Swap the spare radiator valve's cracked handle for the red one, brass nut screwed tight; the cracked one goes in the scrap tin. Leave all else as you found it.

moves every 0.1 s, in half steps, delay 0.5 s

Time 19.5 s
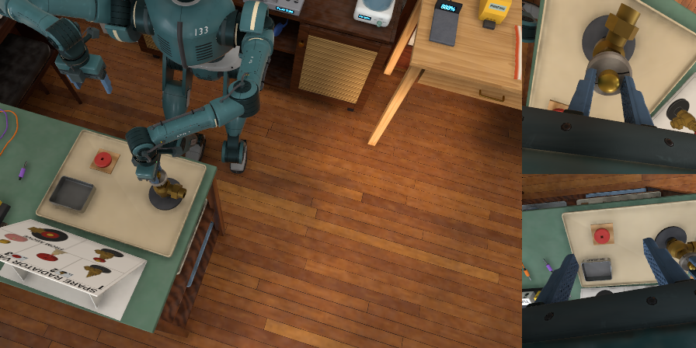C566 R382751430500600500599500484080e329716479 L424794380500600500460500408031e491739415

L500500500498616499500
L500502500500614500500e503506499
L500500500500600500500
L500498500500580500500
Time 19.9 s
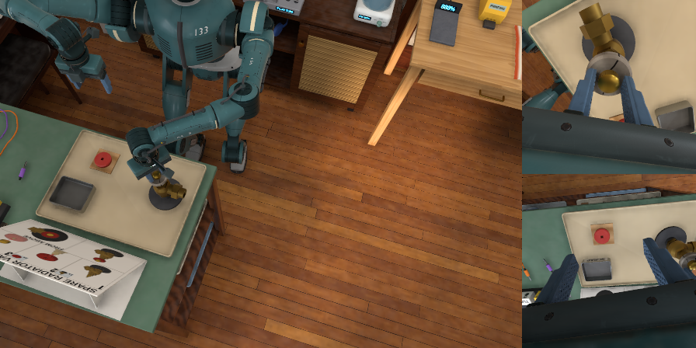C566 R382751430500600500599500484080e329716479 L424794380500600500405500468031e491741414

L500500500500548500500
hold
L500500500
L500500500500500500500
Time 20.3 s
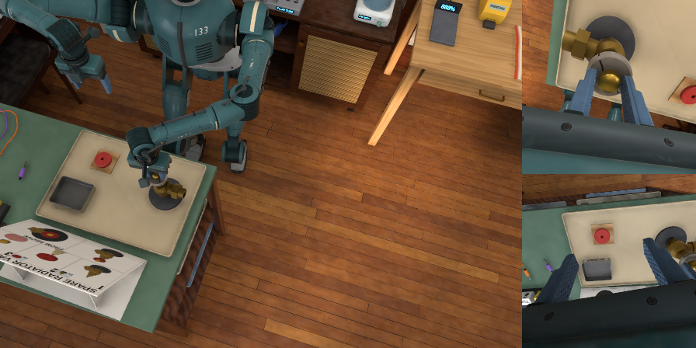C566 R382751430500600500599500484080e329716479 L424794380500600500407500538031e491742414

hold
L500500500
L499500502500494500486
L499500502500468500500
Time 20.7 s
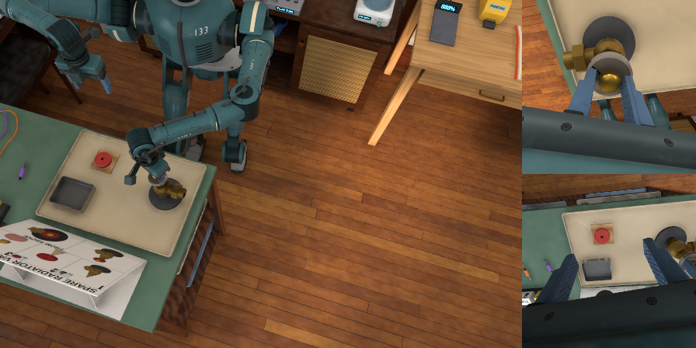C566 R382751430500600500599500484080e329716479 L424794380500600500422500563031e491743414

L500500500500438500500e503492502
L501500498500410500500
L500500500500394500500
L500500500500386500500e499492502
L500500500502384501490
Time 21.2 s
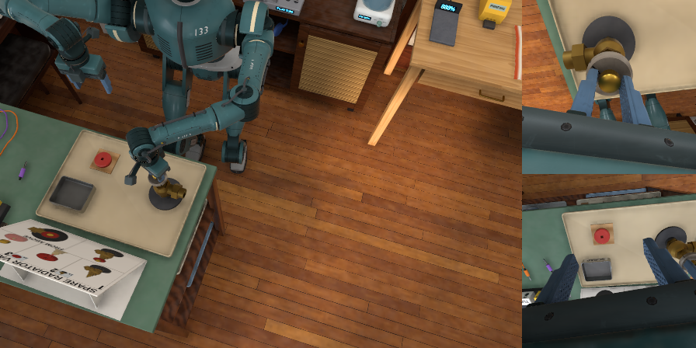C566 R382751430500600500599500484080e329716479 L424794380500600500417500556025e491743414

L500500500502384501500
L500500500502384501500e499492502
L500500500502384501500
L500500500502382501500
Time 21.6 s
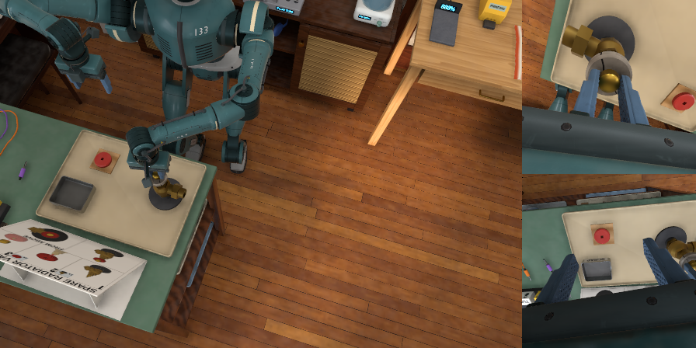C566 R382751430500600500599500484080e329716479 L424793380500600500403500478024e491741414

L500500500502384501500e501490503
L500500500502384501500
L500500500502384501500
L502500501502384501500e501488503
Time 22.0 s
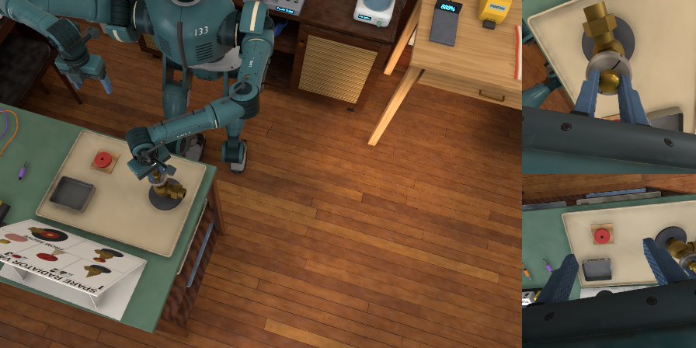C566 R382751430500600500599500484080e329716479 L424793380500600500442500418024e491739415

L502500501502384501500
L500502500502382501500
L500502500502384501500e498490503
L500502500502384501500
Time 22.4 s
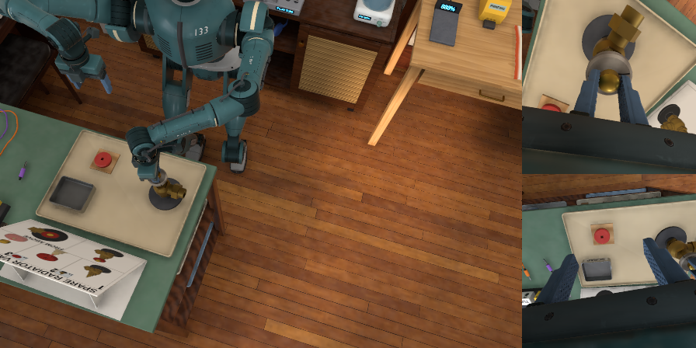C566 R382751430500600500599500484080e329716479 L424793380500600499532499405024e491738415

L500502500502384501500
L500502500501384503500e502488504
L500502500501384503500
L500502500501384503500e499484504
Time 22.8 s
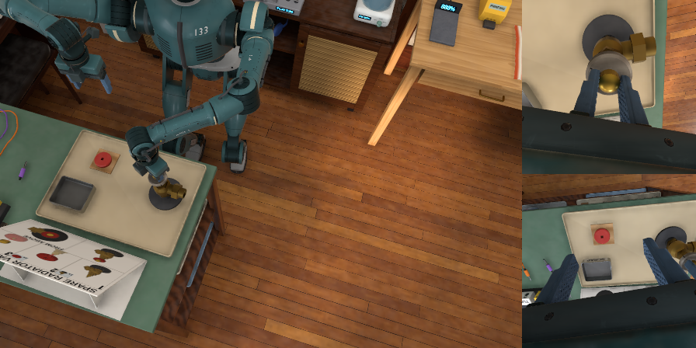C566 R382751430500600500599500484080e329716479 L424793380501600499591499460024e490735416

L500502500501384503500
L500502500501384503500
L500502500501384503500e498486506
L500502500501386503500
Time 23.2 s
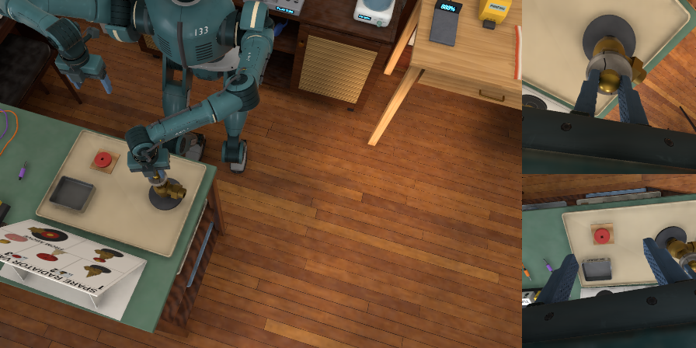C566 R382751430500600500599500484080e329716479 L424793380501600499595500531024e489733417

L500502500502398501500
L500502500500418500500e497488505
L500502500500452500500
L500502500500482500500
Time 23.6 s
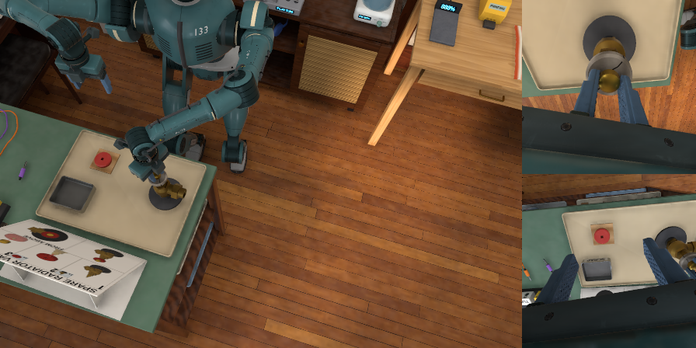C566 R382751430500600500599500483080e329716479 L424793380500600500541500591024e489730418

hold
hold
L500502500500532500510
L500502500500568500507
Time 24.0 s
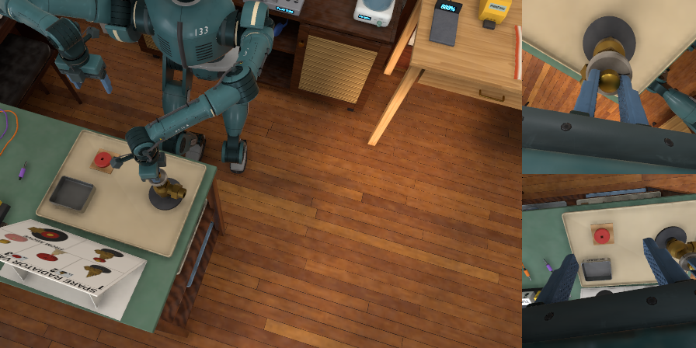C566 R382751430500600500599500484080e329716479 L424793380500600500483500599024e488728419

L500500500500596500500e505510496
L500498500500608500500
L500498500498614499500
L501500498498616499500e506514495
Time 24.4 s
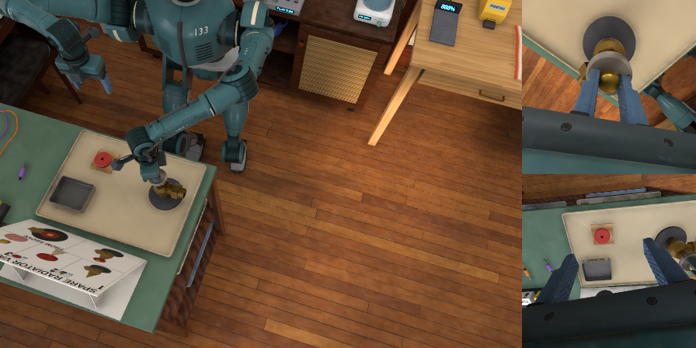C566 R382751430500600500599500484080e329716479 L424794380500600500490500599029e488728418

L500502500500616500500
L500500500500616500500e503512495
L500500500500616500500
L500500500498616499500e502510497
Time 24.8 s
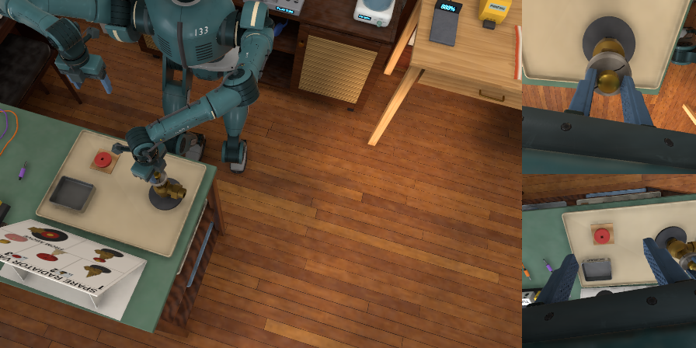C566 R382751430500600500599500484080e329716479 L424794380500600500568500574031e489731417

L500500500498616499500
L500500500498616499500e501506498
L500500500500616500500
L500500500500616500500
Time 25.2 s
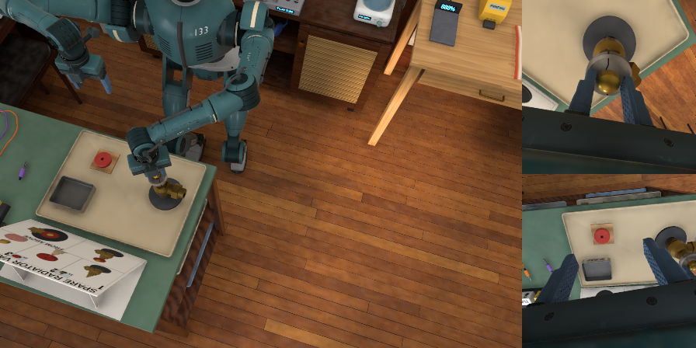C566 R382751430500600500599500484080e329716479 L424794380500600500600500510031e490734416

L500500500500616500500e502512497
L500500500498616499500
L500500500498616499500
L500502500498616499500e503506499
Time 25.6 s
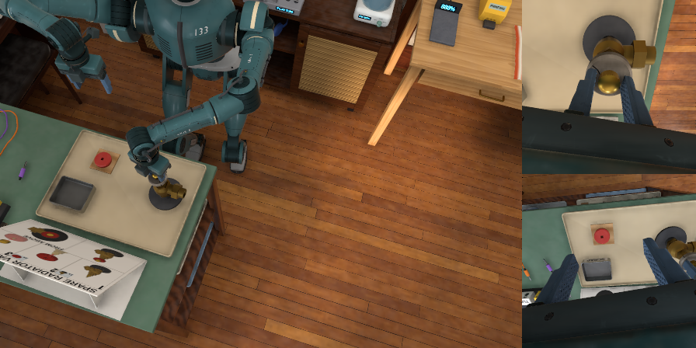C566 R382751430500600500599500484080e329716479 L424794380500600500567500426031e491736416

L501500498500616500500
L500500500500616500500
L500500500498616499500e501508498
L500500500498616499500
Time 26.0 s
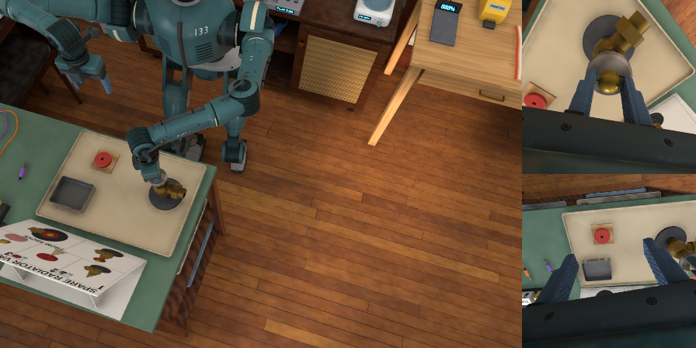C566 R382751430500600500599500484080e329716479 L424794380500600500490500401031e491739415

L500500500498616499500e500502500
L500502500500616500500
L500500500500616500500
L500500500500614500500e503508499
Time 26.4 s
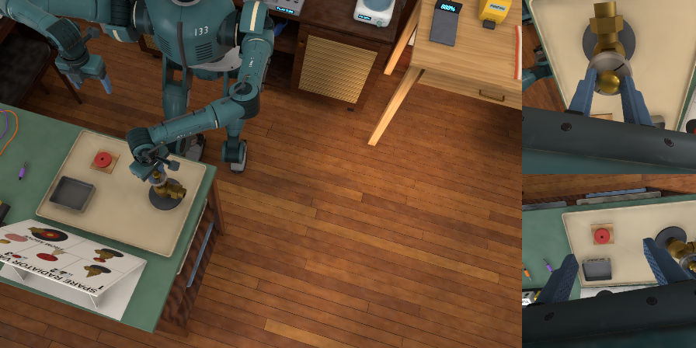C566 R382751430500600500599500484080e329716479 L424794380500600500426500432031e491740414

L500500500498602499500
L500500500497584501500
L500500500500550500500
hold
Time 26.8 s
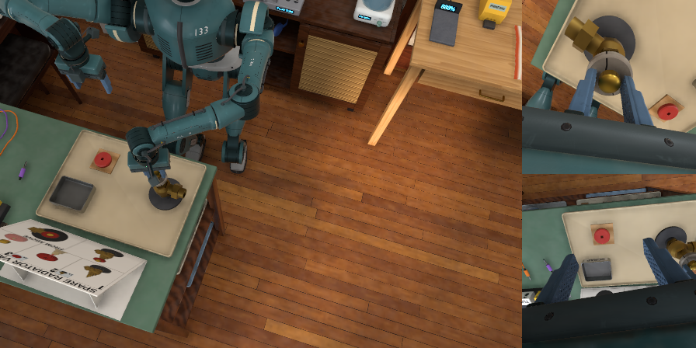C566 R382751430500600500599500484080e329716479 L424794380500600500400500509031e491742414

hold
L499500502500500500500
L500500500500496500486
L500500500500468500500e503494502
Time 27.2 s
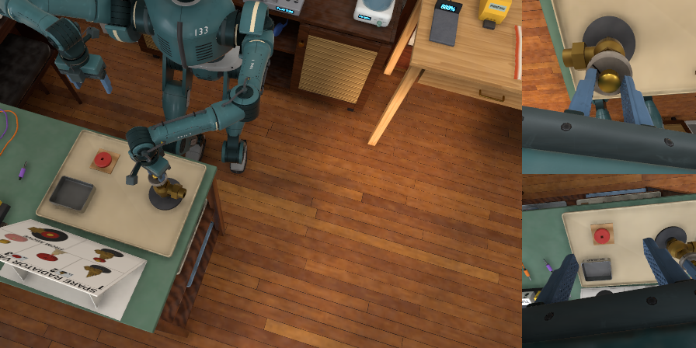C566 R382751430500600500599500484080e329716479 L425794380500600500423500564031e491743414

L500500500500436500500
L500500500500410500500
L501500498502394501500e503490502
L501500498502386501500
L501500498500382500490
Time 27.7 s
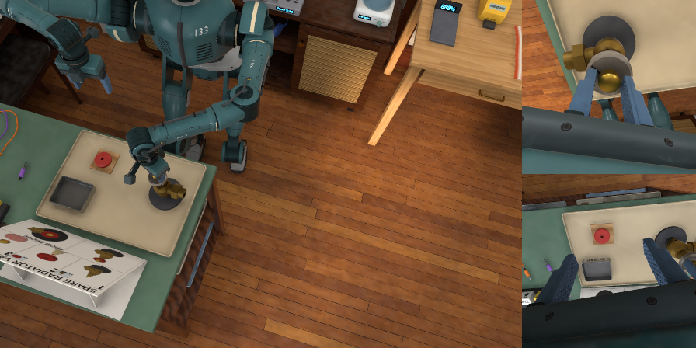C566 R382751430500600500599500484080e329716479 L424794380500600500418500557024e491743414

L501500498500382500500e499492502
L501500498500384500500
L501500498500384500500
L501500498502384501500e503492502
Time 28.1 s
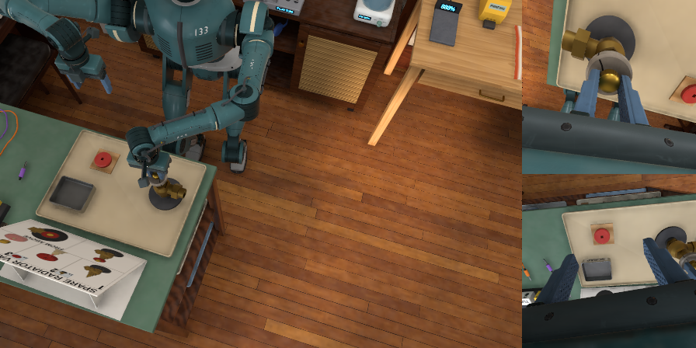C566 R382751430500600500599500484080e329716479 L424794380500600500400500500024e491741414

L503500499502384501500
R500500500 L503500499500384500500e501488503
L503500499500384500500
L502500501502384501500e501488503
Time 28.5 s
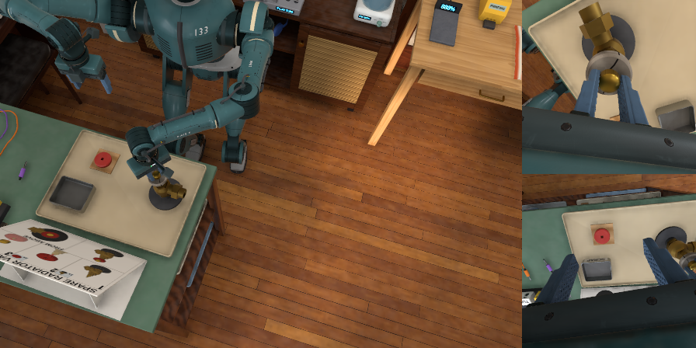C566 R382751431500600500599500484080e329716479 L424794380500600500433500426024e491740415

L502500501502382501500
L502500501502382501500
L502500501503384499500e495488504
L502500501502384501500
